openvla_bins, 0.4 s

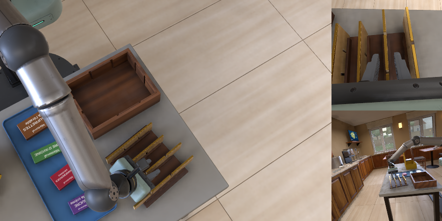R -41 160 1104, 47 -15 87, 66 71 -24, 27. Camera 1148, 5 -36 -93

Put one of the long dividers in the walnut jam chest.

133 126 136 128 128 128 63
